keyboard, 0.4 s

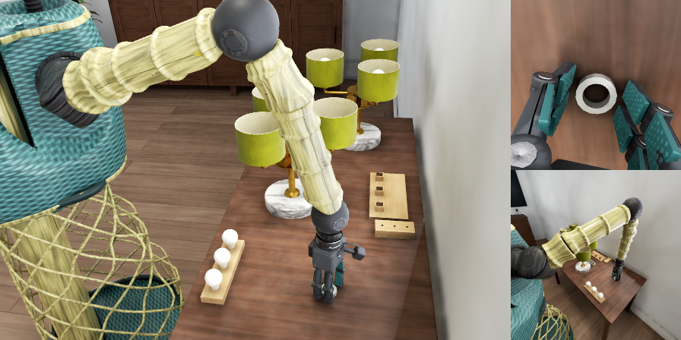R 120 915 868, 0 100 0, -53 0 -85, 53. Base. Camera 937, -4 53 84, 100 7 0

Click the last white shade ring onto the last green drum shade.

> f1 x25
